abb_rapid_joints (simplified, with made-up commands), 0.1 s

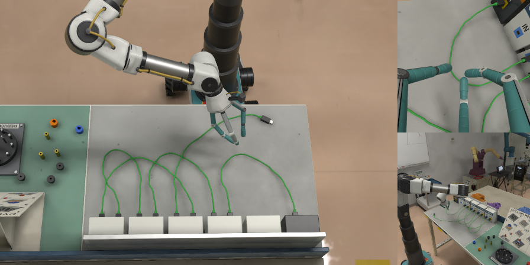R joints 78 44 -110 118 -146 48 -29, 479 -31 106, 47 35 -81, 60 -80 0, 19, tips 0 -31 200, 8 4 199, -7 5 200. Torso joints 495. Base. Camera 1171 -298 1753, -40 8 -91, 11 99 4
MoveAbsJ [77.6,43.6,-109.6,118.1,-145.5,48.0,-28.9], v10, fine, tool0;
g_MoveTo 19.4;
Set_thumb [0.0,-30.7,199.5];
Set_index [7.6,4.4,199.3];
Set_middle [-7.4,4.6,199.8];
Set_torso [495.5];
Set_base [0.0,0.0,0.0];

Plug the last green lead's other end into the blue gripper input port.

MoveAbsJ [76.0,37.5,-111.8,119.3,-147.9,46.4,-32.1], v400, fine, tool0;
g_MoveTo 19.1;
Set_thumb [0.0,-30.8,199.0];
Set_index [8.0,4.2,199.6];
Set_middle [-7.1,4.7,199.6];
Set_base [0.0,-0.1,0.0];
